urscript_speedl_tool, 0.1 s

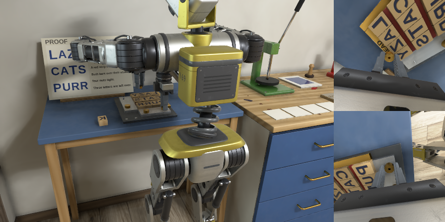R -6 449 1061, 1 100 0, 30 0 -95, 24. L -131 415 1249, 0 100 1, -58 1 -82, 24. Base. Camera 490, 1 41 91, 100 -1 0

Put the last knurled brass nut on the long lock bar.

speedl(in_tool([0.000, 0.000, 0.000, 0.00, 0.00, 0.00]), a=5) # right
rq_move(222) # right
speedl(in_tool([-0.107, 0.186, 0.005, -0.03, 0.00, -1.81]), a=5) # left
rq_move(222) # left
set_base([0.000, 0.000, 0.00])
